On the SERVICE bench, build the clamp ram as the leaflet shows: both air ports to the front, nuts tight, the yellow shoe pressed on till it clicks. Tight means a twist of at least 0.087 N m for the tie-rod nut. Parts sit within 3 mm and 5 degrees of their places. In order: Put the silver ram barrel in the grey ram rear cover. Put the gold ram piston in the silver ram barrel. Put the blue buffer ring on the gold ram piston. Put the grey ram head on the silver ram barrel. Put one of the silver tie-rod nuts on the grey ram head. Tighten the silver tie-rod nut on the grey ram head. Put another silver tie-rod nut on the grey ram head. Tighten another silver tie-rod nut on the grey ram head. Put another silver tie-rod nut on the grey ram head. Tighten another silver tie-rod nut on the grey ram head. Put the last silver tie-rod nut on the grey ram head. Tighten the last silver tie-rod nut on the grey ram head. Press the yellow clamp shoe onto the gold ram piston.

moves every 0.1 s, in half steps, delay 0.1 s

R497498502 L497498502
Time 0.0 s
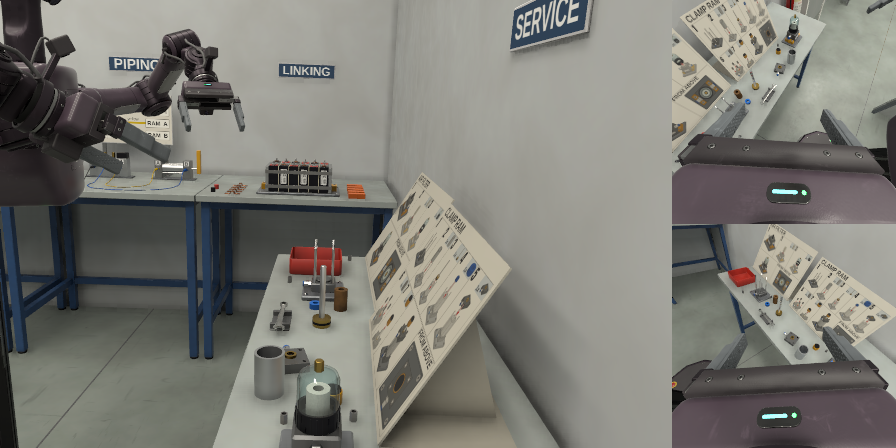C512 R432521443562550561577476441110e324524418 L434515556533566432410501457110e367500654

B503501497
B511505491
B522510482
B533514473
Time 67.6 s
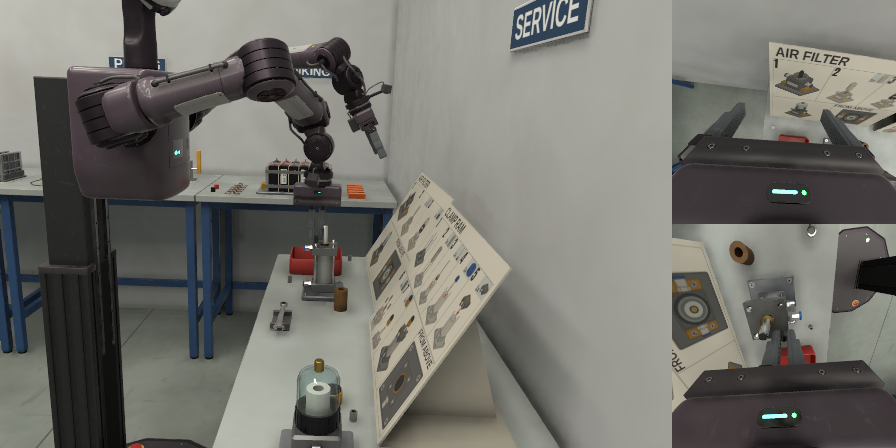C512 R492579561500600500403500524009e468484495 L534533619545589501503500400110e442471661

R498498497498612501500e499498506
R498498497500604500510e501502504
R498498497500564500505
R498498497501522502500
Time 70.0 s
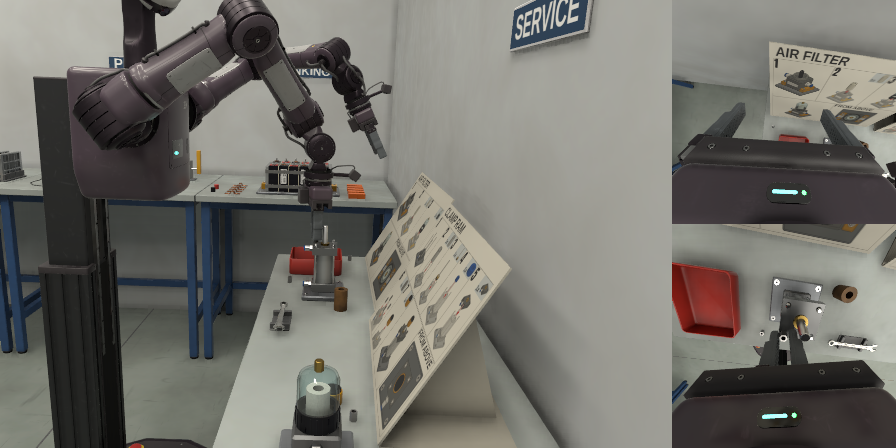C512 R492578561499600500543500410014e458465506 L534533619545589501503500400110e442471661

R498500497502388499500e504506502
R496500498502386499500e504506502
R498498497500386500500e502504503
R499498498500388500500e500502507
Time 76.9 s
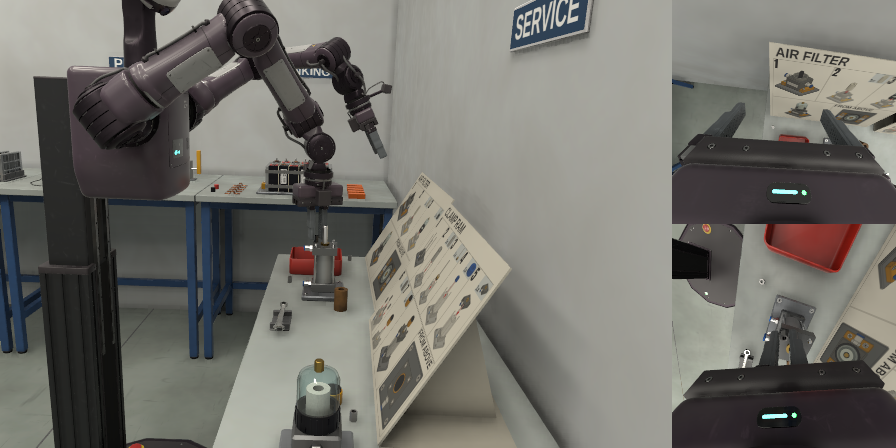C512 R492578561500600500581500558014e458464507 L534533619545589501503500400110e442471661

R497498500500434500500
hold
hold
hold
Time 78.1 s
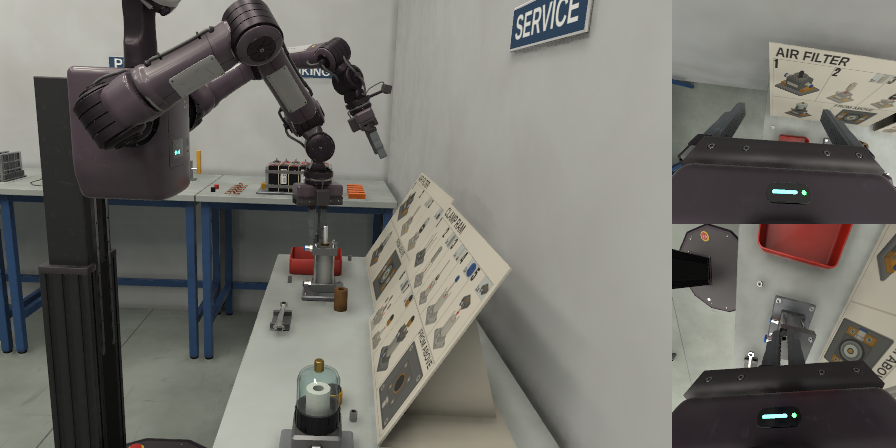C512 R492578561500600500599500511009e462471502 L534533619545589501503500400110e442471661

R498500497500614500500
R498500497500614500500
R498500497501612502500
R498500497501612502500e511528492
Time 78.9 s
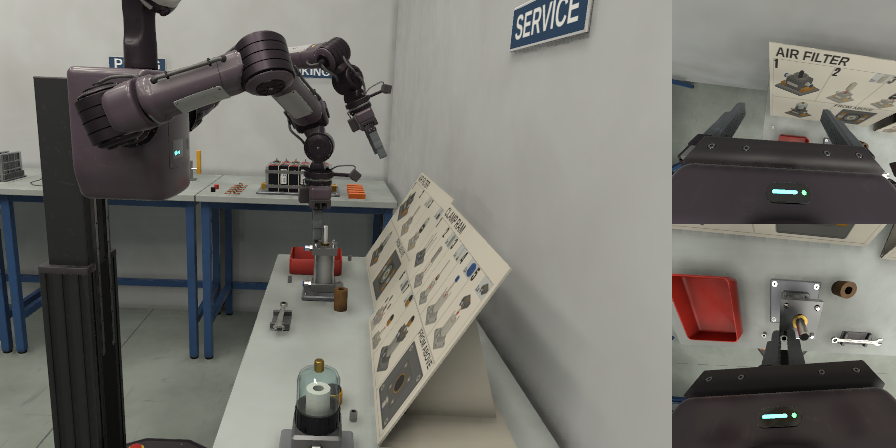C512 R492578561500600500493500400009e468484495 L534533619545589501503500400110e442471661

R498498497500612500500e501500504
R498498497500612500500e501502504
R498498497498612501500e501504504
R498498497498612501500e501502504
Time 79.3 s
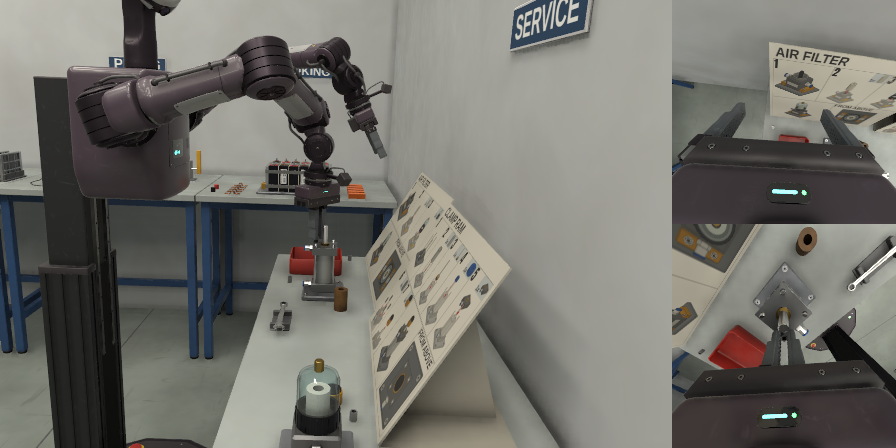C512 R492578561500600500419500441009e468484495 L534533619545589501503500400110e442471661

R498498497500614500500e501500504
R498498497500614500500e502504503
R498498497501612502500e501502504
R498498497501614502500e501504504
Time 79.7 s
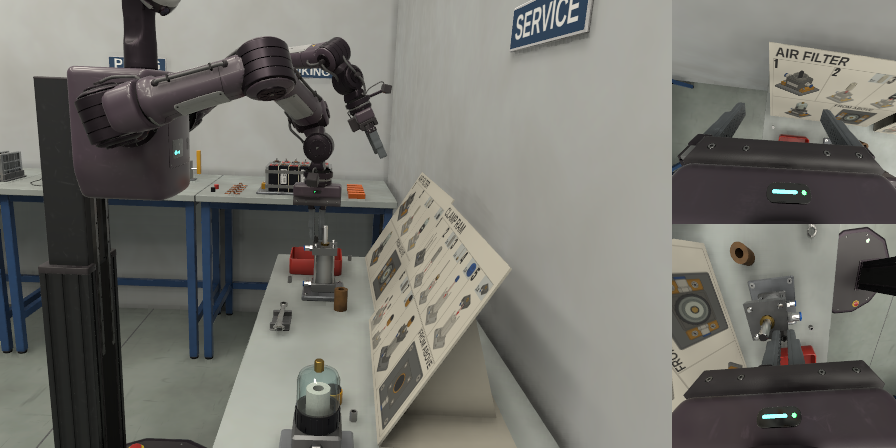C512 R492578561500600500403500524009e468484495 L534533619545589501503500400110e442471661

R498498497498614501500e500500507
R498498497498604501500e502504506
R498498497500564500500
R498498497500522500500
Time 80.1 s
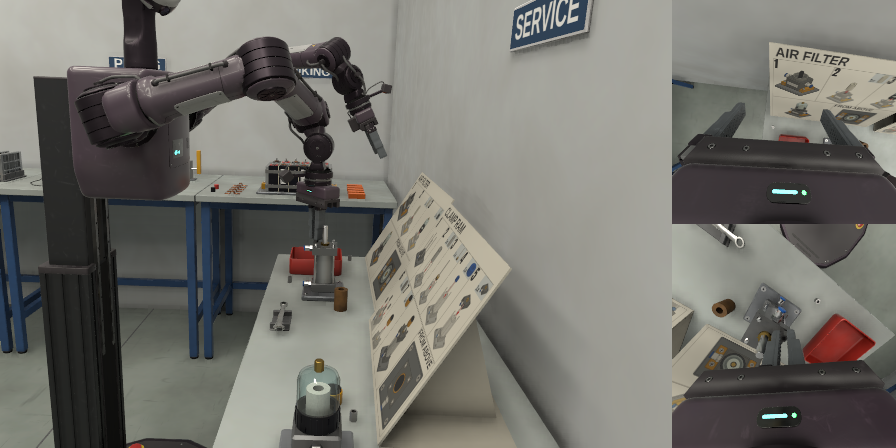C512 R492578561500600500449500586009e468485495 L534533619545589501503500400110e442471661

hold
hold
R498498497500500500510
R498498497500500500505
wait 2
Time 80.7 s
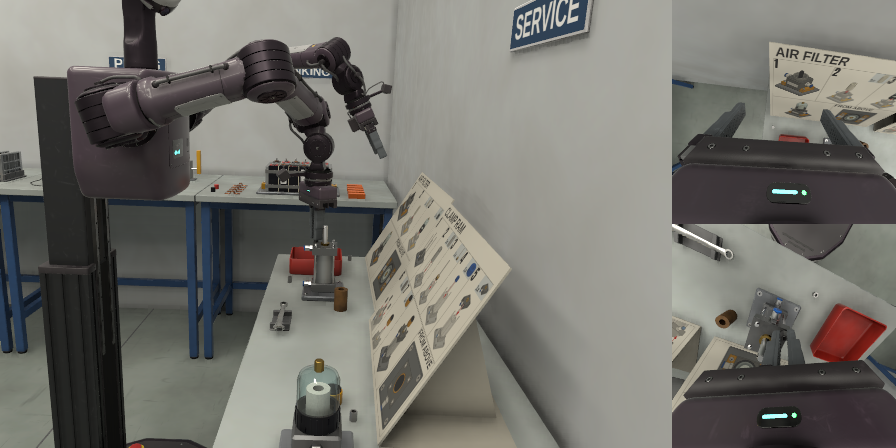C512 R492578561500600500453500588009e468485495 L534533619545589501503500400110e442471661

hold
R499498498
R499498498500474500500
R497500500500428500500e494482509
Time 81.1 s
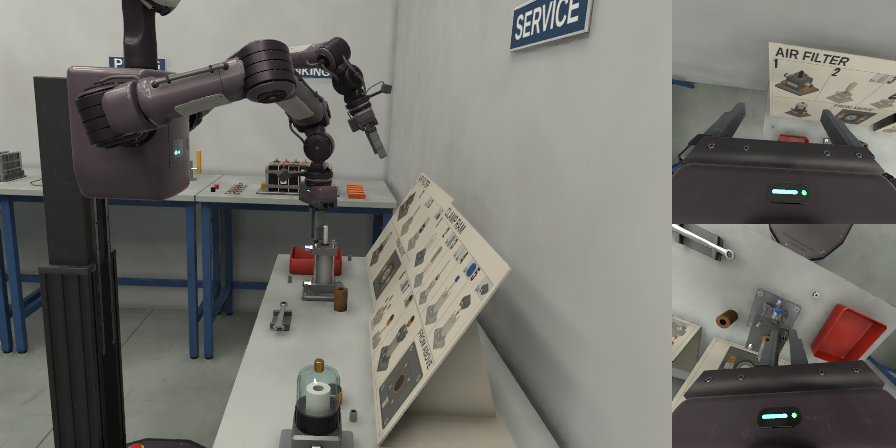C512 R492578561500600500450500587014e468485495 L534533619545589501503500400110e442471661

R497500500502396499500
R497498500502388499500e490472513
R498498497500386500500
R498498497500386500500
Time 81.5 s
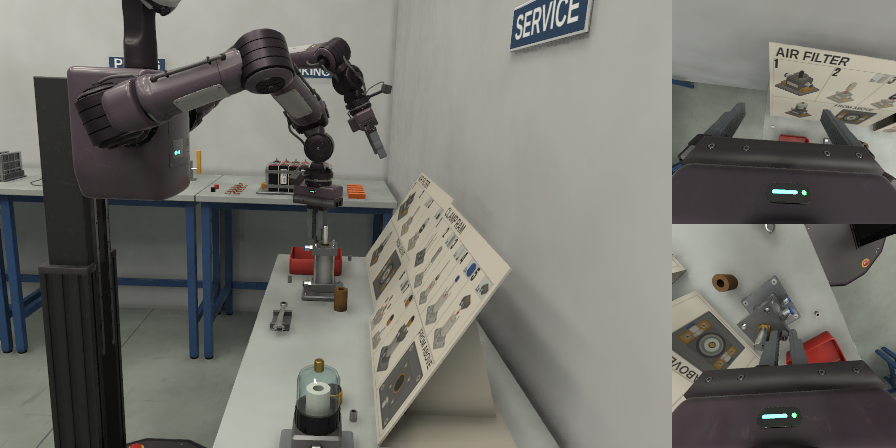C512 R492578561500600500404500527014e466479497 L534533619545589501503500400110e442471661

R499498498502388499500e486470518
R498498497502388499500
R498498497502386499500
R496498498500386500500e485472524
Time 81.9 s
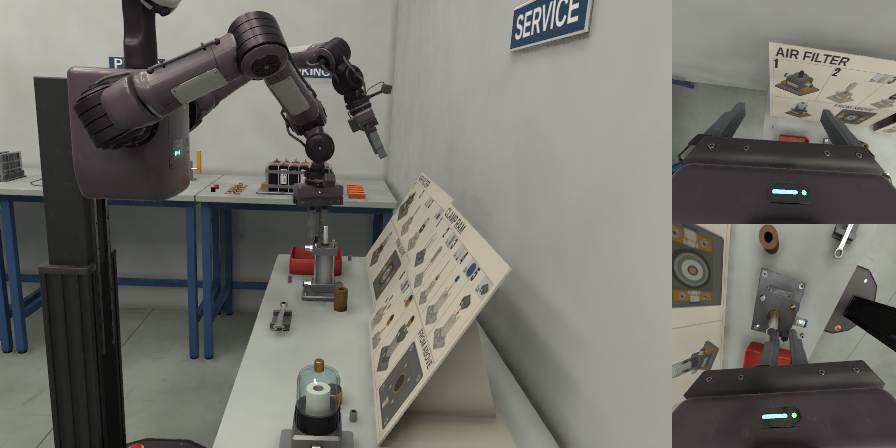C512 R492578561499600500417500444014e463472501 L534533619545589501503500400110e442471661

R498498497500388500500
R499498498502388499500
R499498498502386499500
R496498498502388499500e489488518
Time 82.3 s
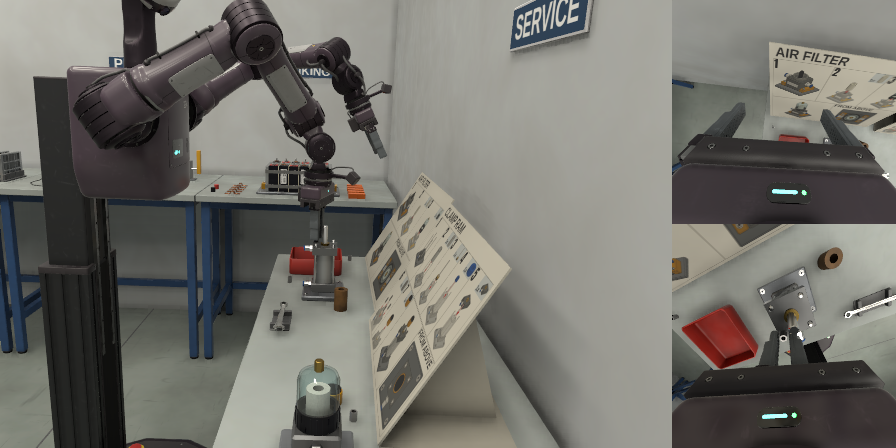C512 R492578561499600500490500400014e459466506 L534533619545589501503500400110e442471661

R496498498502388499500e498498507
R499498498502388499500e502504503
R500500497502388499500e502502506
R498500497500386500500e501502504
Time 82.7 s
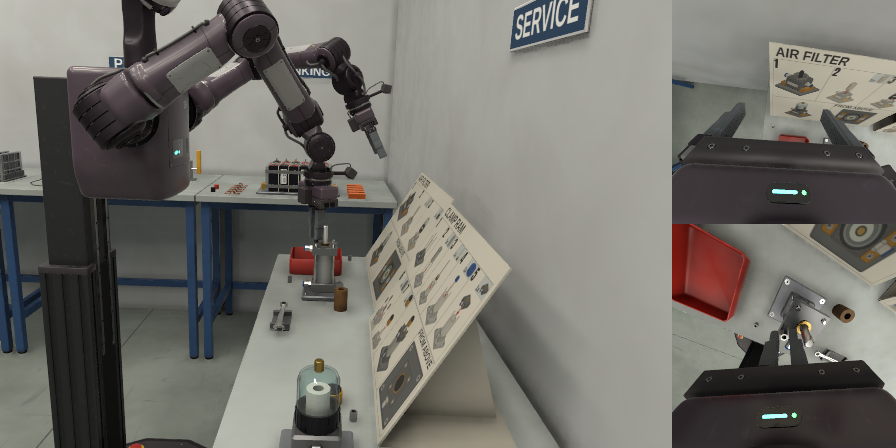C512 R492578561499600500569501428014e458465506 L534533619545589501503500400110e442471661

R496498498500386500500e502506503
R497498500502388499500e502506503
R499498498502388499500e504504502
R499498496500388500500e501502504
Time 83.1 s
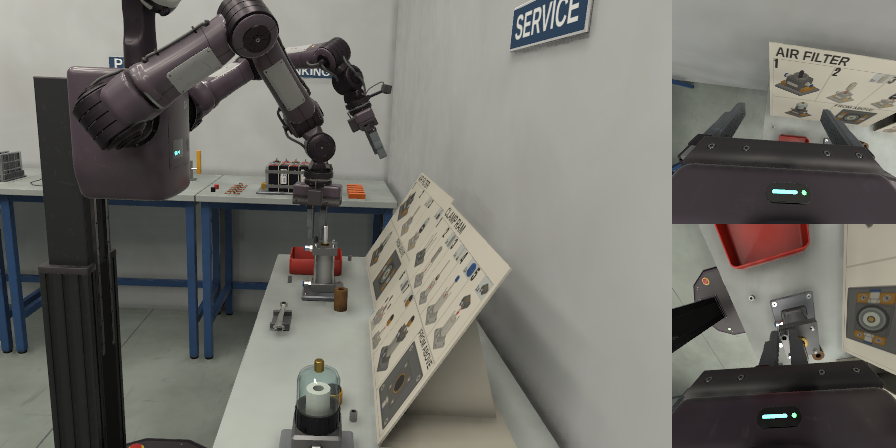C512 R492578561500600500600500507014e458465506 L534533619545589501503500400110e442471661

R498500497500386500500e501502504
R497500500502386499500e501502504
R497498500502412499486e502502503
R498498497500460500500
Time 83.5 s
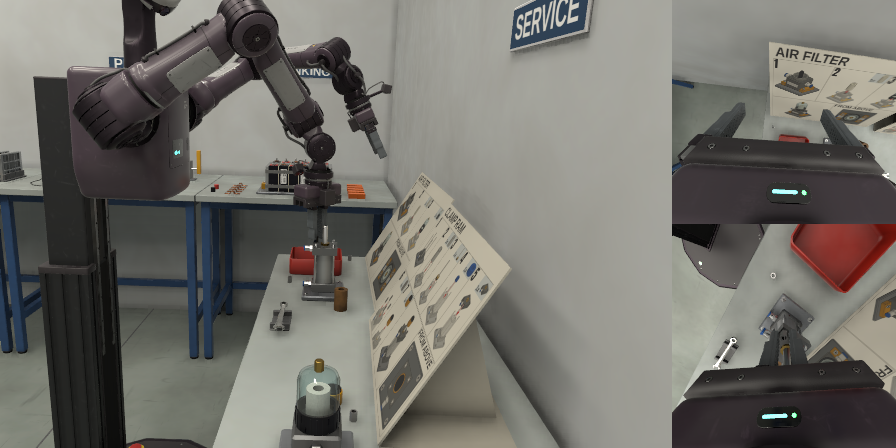C512 R492578561500600500561500580014e458464507 L534533619545589501503500400110e442471661

hold
R499500498500500500500
hold
hold
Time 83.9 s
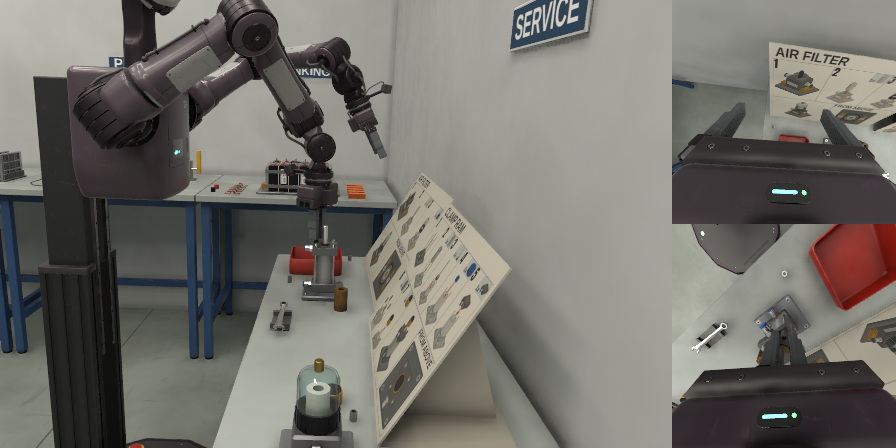C512 R492578561499600500553500585009e458464507 L534533619545589501503500400110e442471661

hold
hold
R498498497500524500500
R498498497500568500500
R498498497500598500500
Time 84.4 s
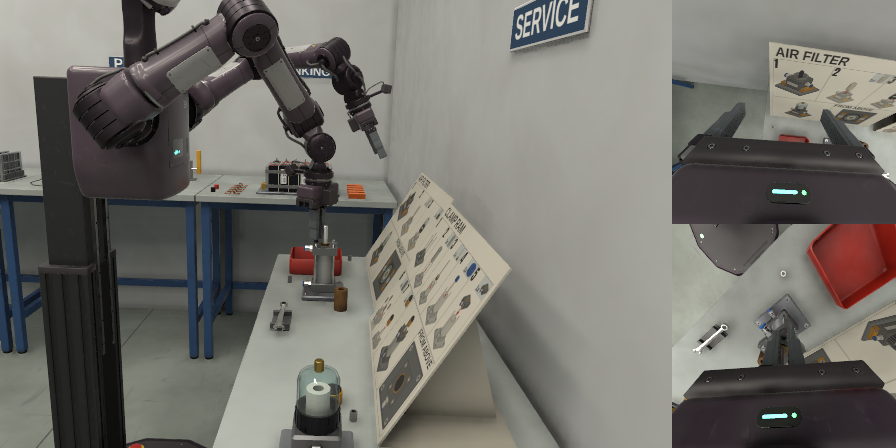C512 R492578561499600500565500576009e459466505 L534533619545589501503500400110e442471661

R498498497500606500500
R498498497500606500500
R498498497500606500500
R498498497500606500500
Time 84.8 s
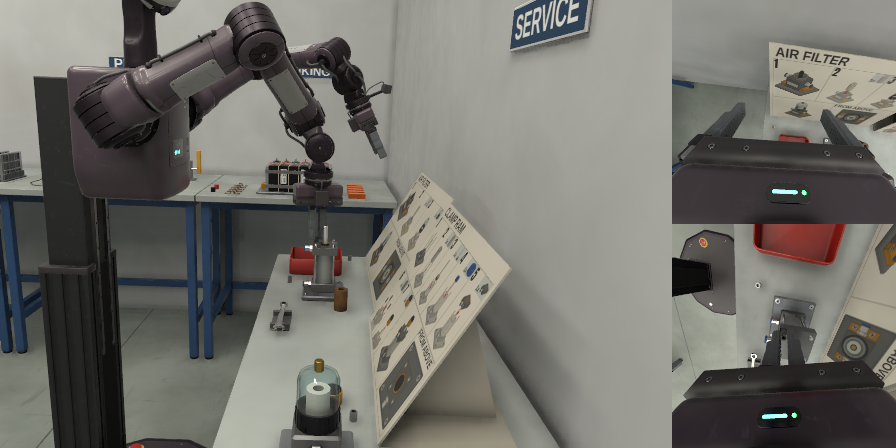C512 R492578561500600500600500506009e463473500 L534533619545589501503500400110e442471661

R499498498501606502500
R499498498501606502500
R499498498500606500500e511526494
R499498498498606501500
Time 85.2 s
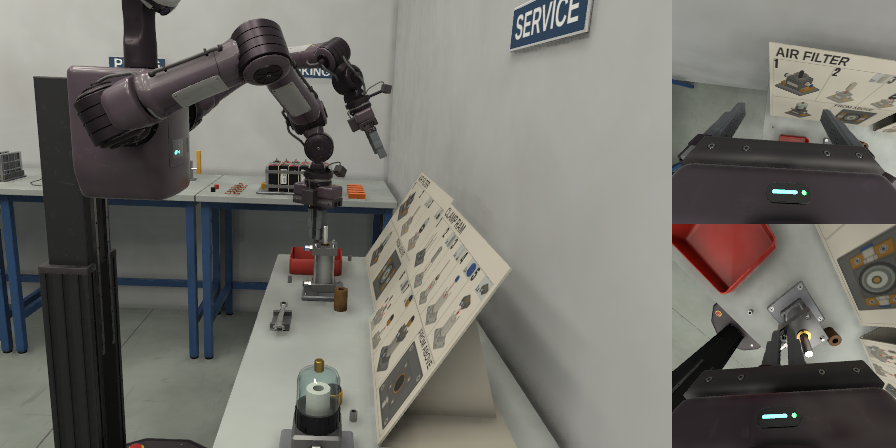C512 R492578561500600500572500431009e466479497 L534533619545589501503500400110e442471661

R498498497498608501500
R498498497500608500500
R498498497500606500500e505516496
R499498496500606500500e501504502
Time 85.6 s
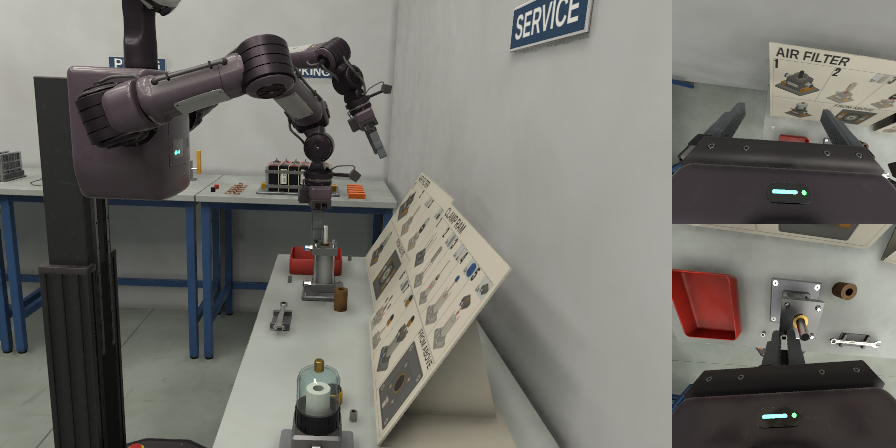C512 R492578561499600500498500400009e468485495 L534533619545589501503500400110e442471661

R499498496500606500500e499496506
R499498496500606500500e501500504
R499498496500606500500e499498506
R499498496498606501500e501502504
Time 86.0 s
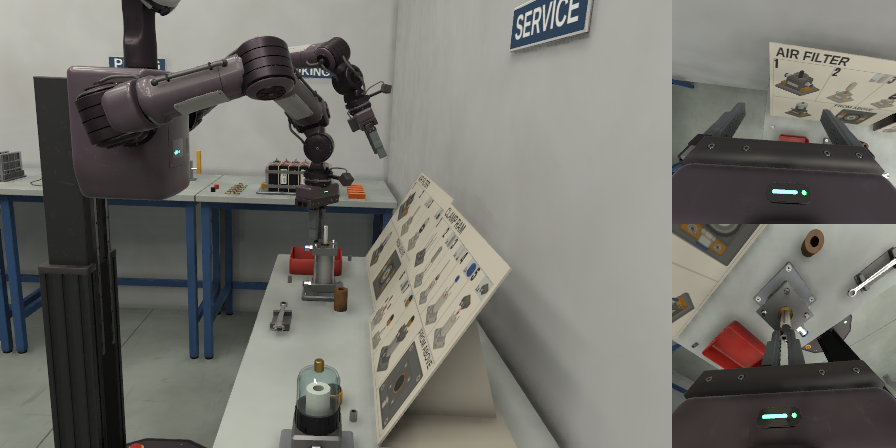C512 R492578561500600501426500433009e468484495 L534533619545589501503499400110e442471661

R499498496498608501500e499498506
R499498496500608500500
R499498496498606501500e501502504
R499498496498606501500e500498507
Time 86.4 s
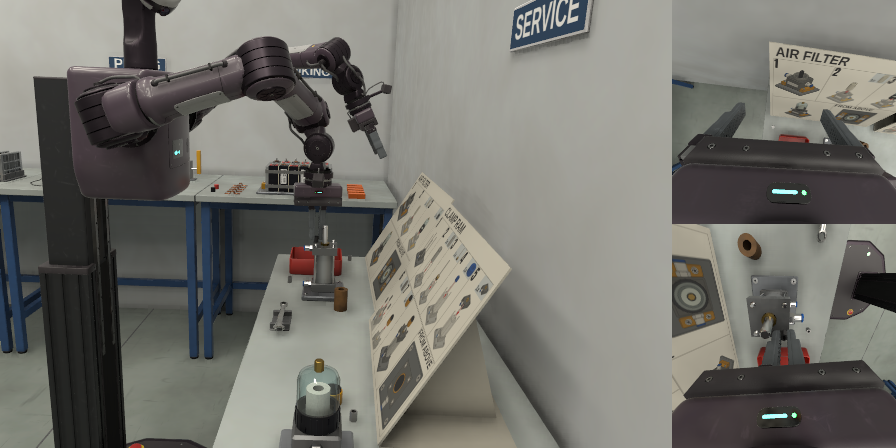C512 R492579561500600501400500510009e468485495 L534533619545589501503500400110e442471661

R498498497498608501500e499496506
R498498497500582500500
R498498497500538500500e499498506
hold
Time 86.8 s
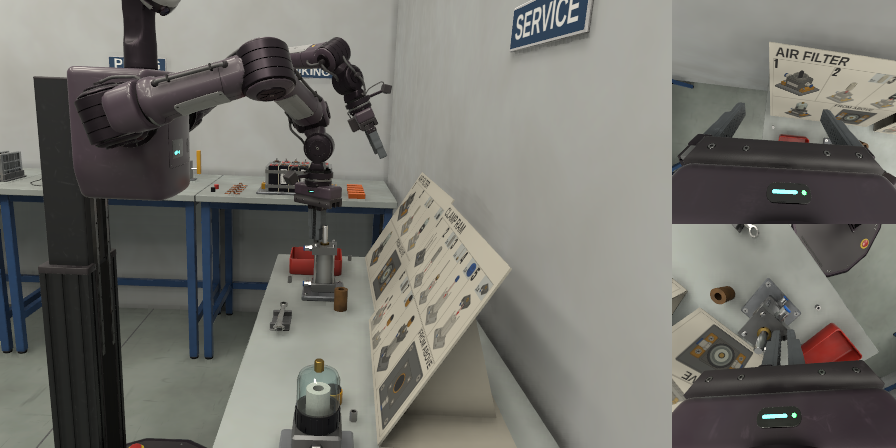C512 R492579561500600500428500569009e468484495 L534533619545589501503500400110e442471661

hold
R498498497500516500500
R498498497500528500500
R498498497500520500500
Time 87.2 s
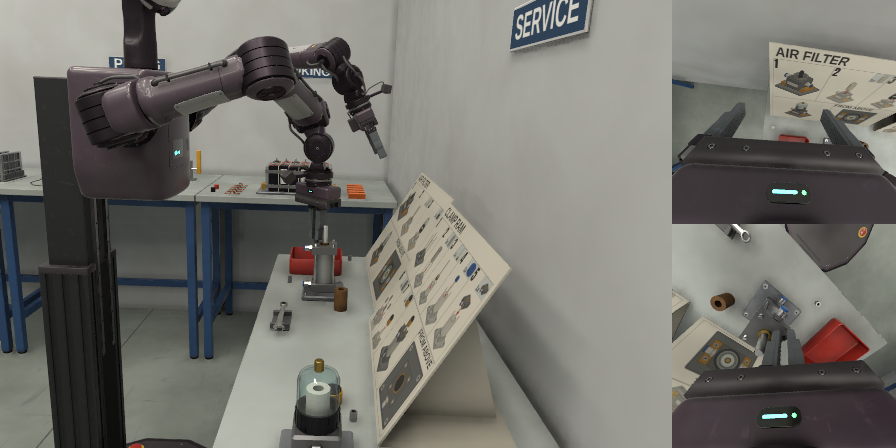C512 R492579561500600500435500576009e468485495 L534533619545589501503500400110e442471661

R498498497500508500500
hold
hold
R498498497500502500510
R498498497500502500506
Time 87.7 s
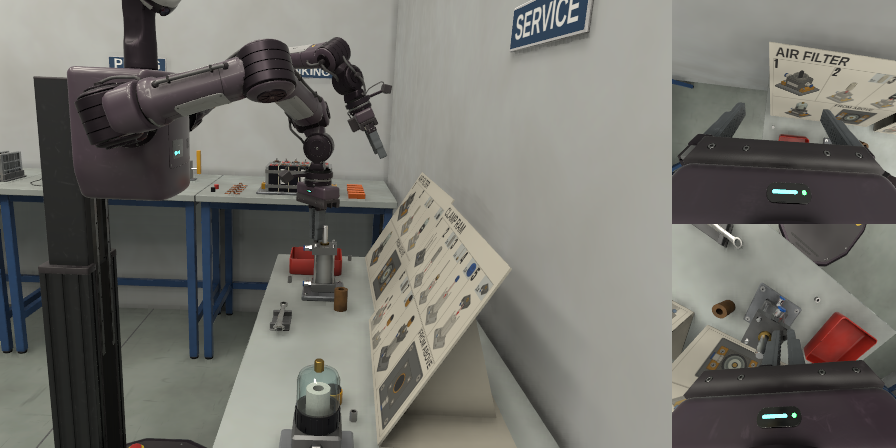C512 R492579561500600500439500579009e468485495 L534533619545589501503500400110e442471661

hold
hold
hold
hold
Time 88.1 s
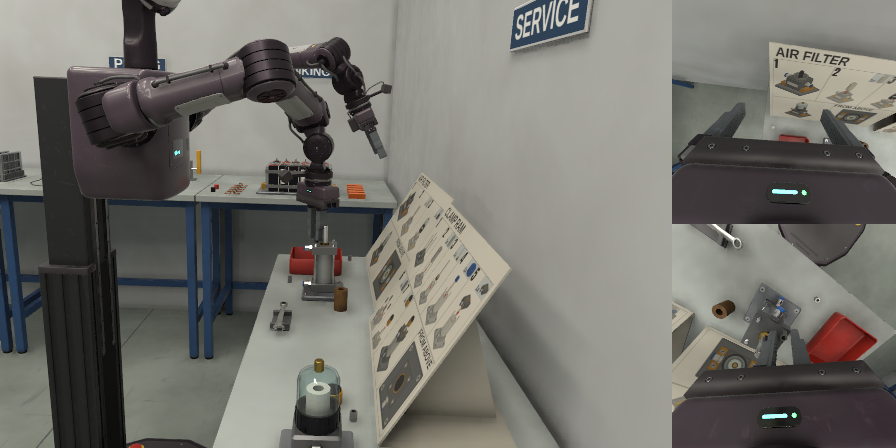C512 R492578561500600500439500580015e468485495 L534533619545589501503500400110e442471661

R498486497e496488505
R496466498e489468506
R498452497e485460504
R498446497e487468500
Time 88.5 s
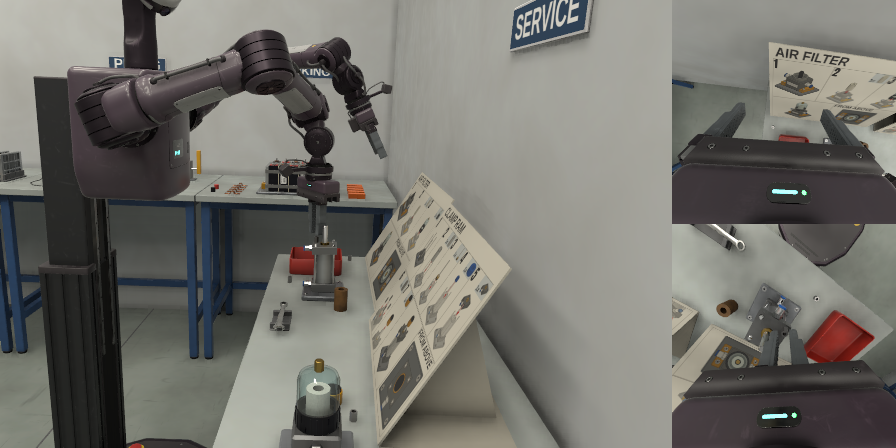C512 R492572561500600500440500580015e466479495 L534533619545589501503500400110e442471661

R501452482e488476481
R506464455503502498500e487482457
R513478427506506491500e482490423
R517490404508508481500e474498397
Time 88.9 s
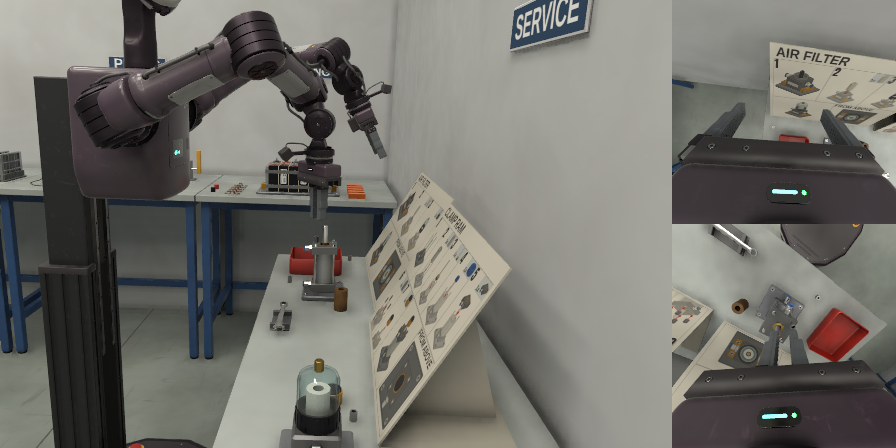C512 R494564552504600502441500581015e462475484 L534533619545589501503499400110e442471661

R520496394509510473500e463504385
R521500396510512467500e453512385
R520504397507512467513e447520394
R522506397503512465500e443524405
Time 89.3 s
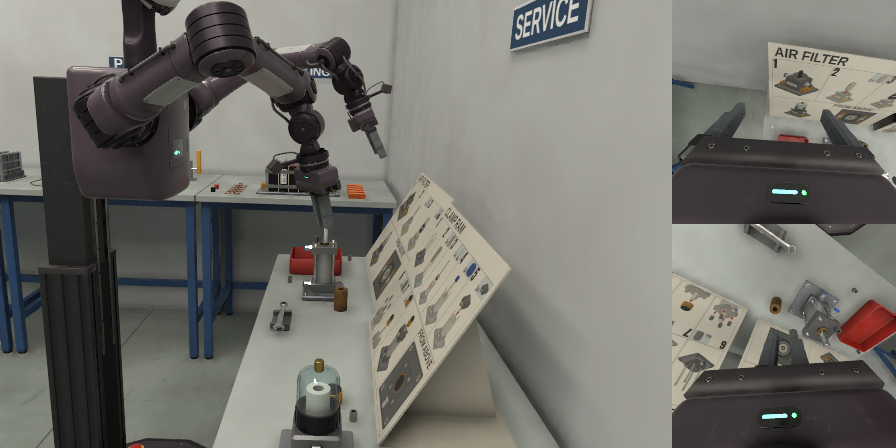C512 R499564529527596508449508586015e451477459 L534533619545589501503500400110e442471661

R523512395500514467500e440530415
R522514387498516474500e439536423
R519518380495518481500e439540433
R518524375492520489500
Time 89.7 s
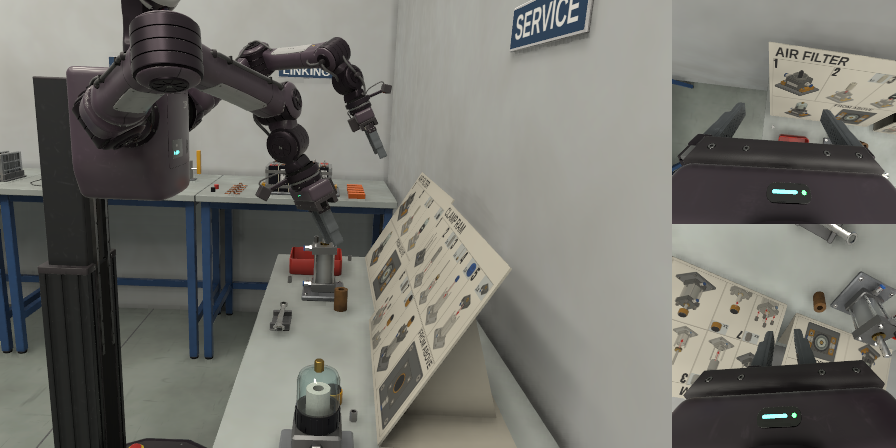C512 R503568504547588502462518591028e436485441 L534533619545589501503500400110e442471661

R517526374492520496500e450552455
R517530374492520499500
R514534376494520505500
R513536382497520512500e474534482
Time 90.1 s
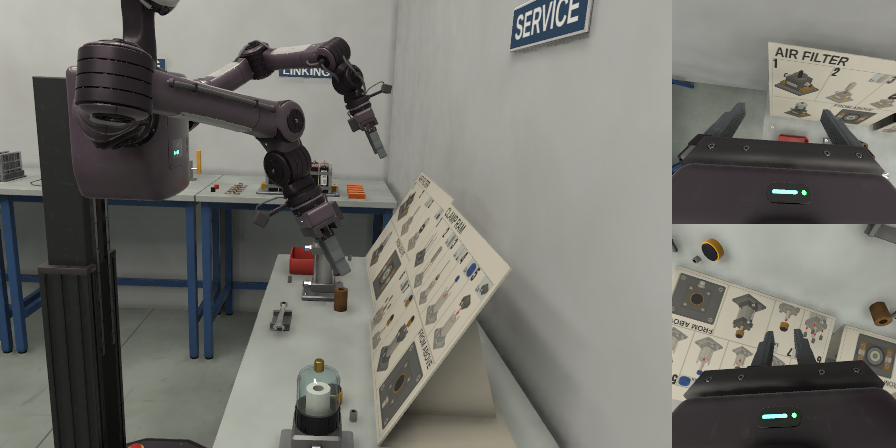C512 R507575476546588490477523594028e424495432 L534533619545589501503500400110e442471661

R509538387500518520500e492524493
R505538398505514526500e511504504
R504538406509514531500e530498513
R505538411510512533500e546498520
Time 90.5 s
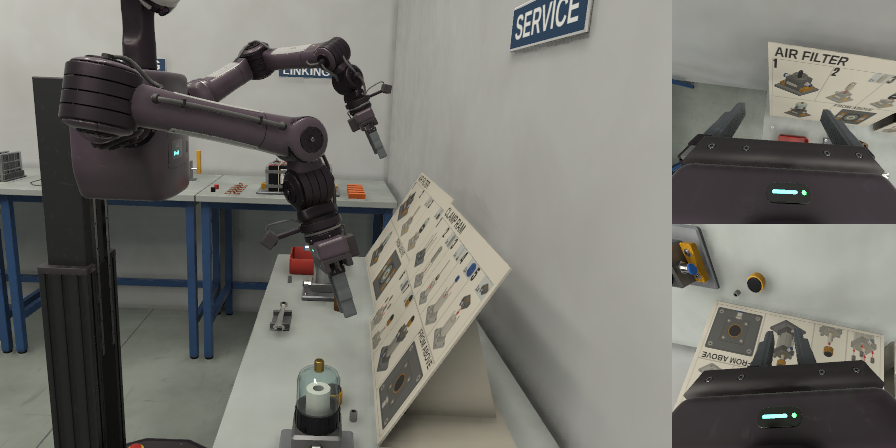C512 R509584452526596489484515598028e424498432 L534533619545589501503500400110e442471661

R503542412511510532500e556500528
R503546412513510530500e564506534
R504550419511510524500e568514539
R506550432507508515500e562526538
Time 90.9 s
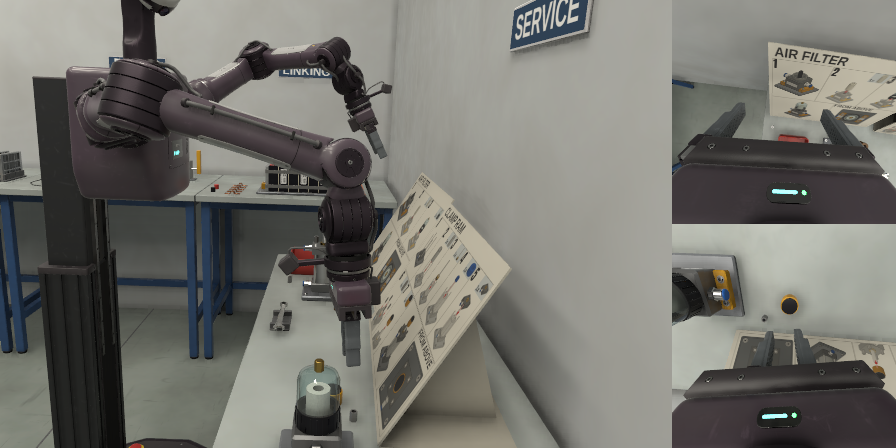C512 R510595432503600498490502599028e437500438 L534533619545589501503500400110e442471661

R504546452503504508500e546538530
R499540478501502502500
R496528495
R497510500
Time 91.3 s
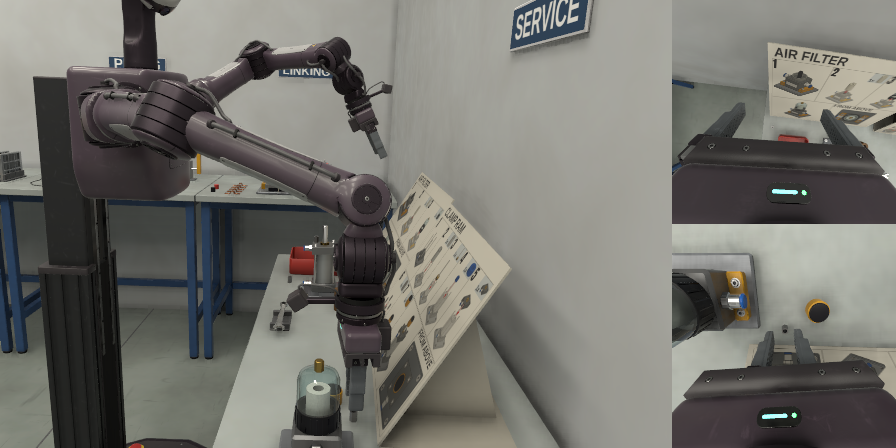C512 R510605426500600501492499600028e442506441 L534533618545589501503500400110e442471661

hold
R497498502
hold
R497502502500504500500
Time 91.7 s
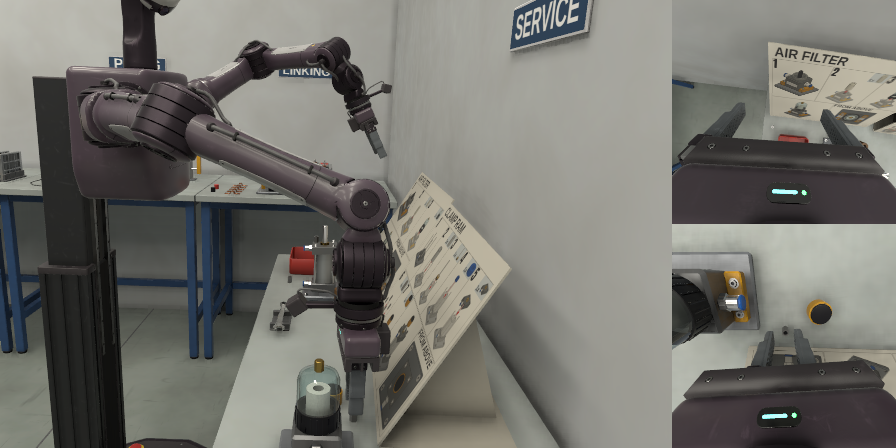C512 R510605426500600500492500600028e442506441 L534533619545589501503500400110e442471661

R496510505500512500500
R498516507500514500500
R499518506499508498500
R498514504
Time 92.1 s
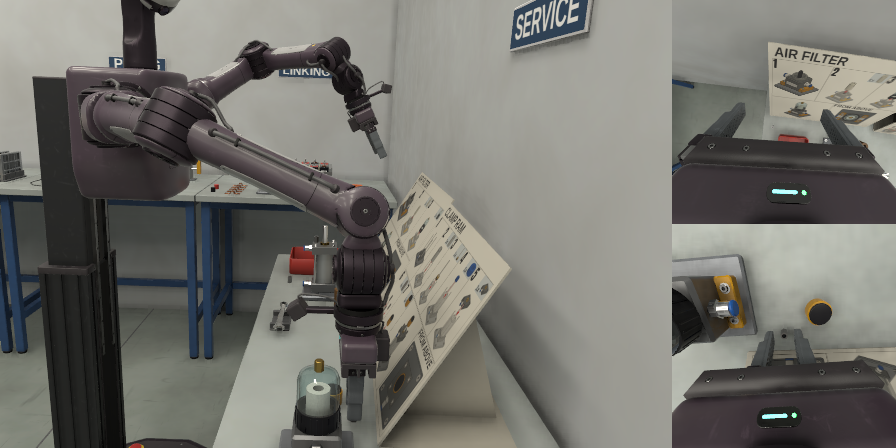C512 R510609427500600500500500600028e443508442 L534533619545589501503500400110e442471661

R497506502
hold
hold
R497496502500502500472
hold
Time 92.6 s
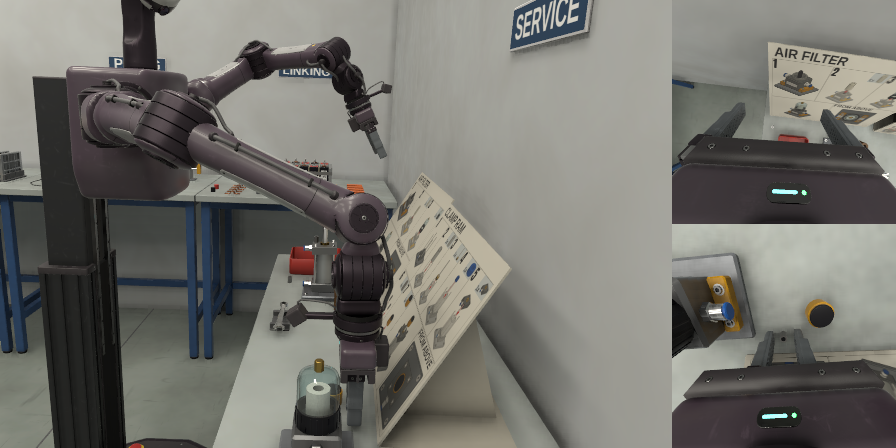C512 R510610427500600500500500600028e443508442 L534533619545589501503500400110e442471661

hold
hold
hold
hold
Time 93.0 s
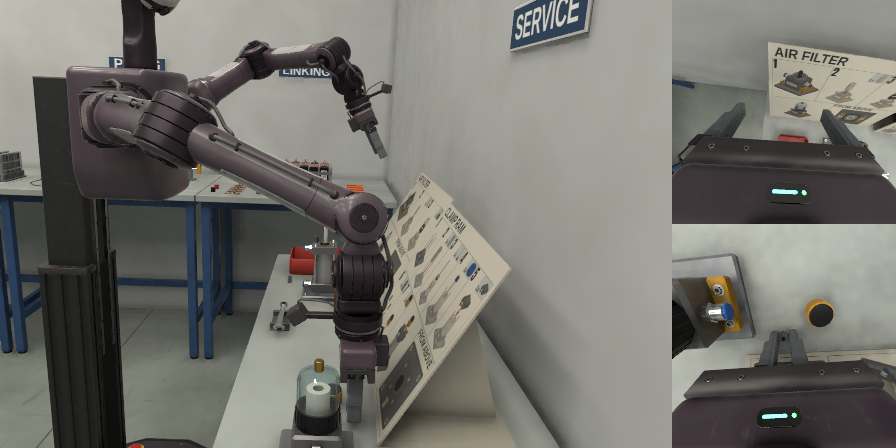C512 R510609427500600500500500600009e443508442 L534533619545589501503500400110e442471661

hold
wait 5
R496496505
hold
hold
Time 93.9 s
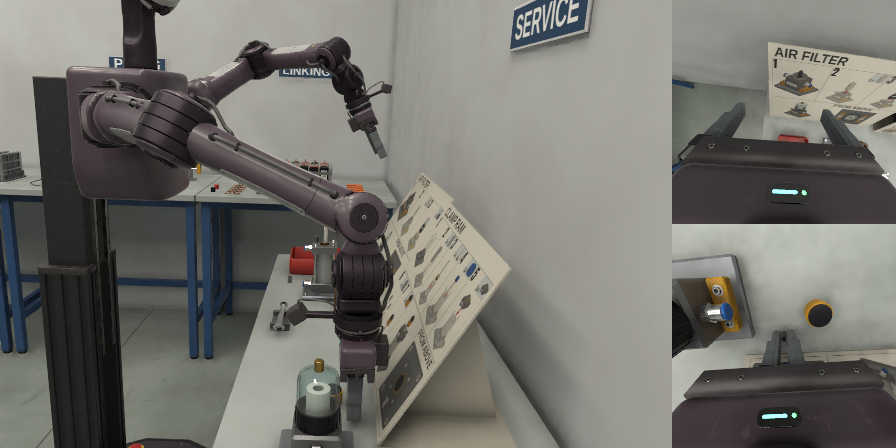C512 R510609427500600500500500600009e443508442 L534533619545589501503500400110e442471661

hold
R497474502500498500500
R496452505500494500500
R497442522498476497500
R496444541494458492500
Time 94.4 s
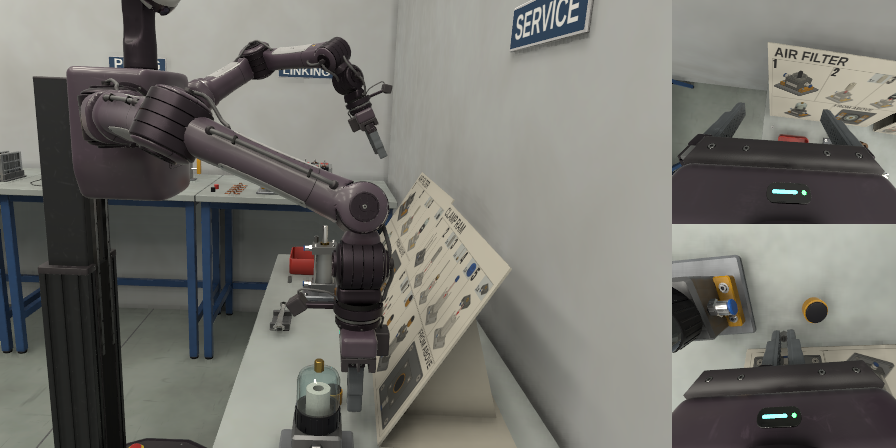C512 R510603428501600500496500600009e440504439 L534533618545589501503500400110e442471661

R496450554489444488500
R497458562486434485500
R500464566482430483500e471482485
R500470563481430482500e471494485
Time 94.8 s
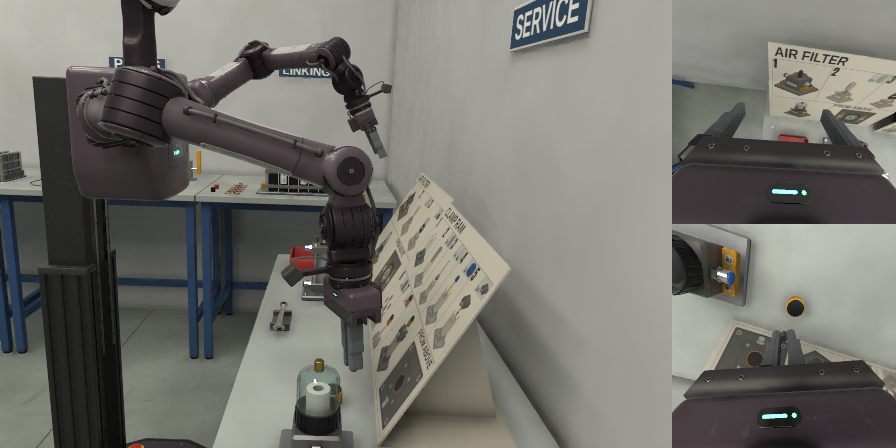C512 R510593440512599493453512587009e431499434 L534533619545589501503500400110e442471661

R499474558478430484500e475504487
R498476557475428484500e480502490
R498478557473428485500e485496494
R500478556473428488500e493496498
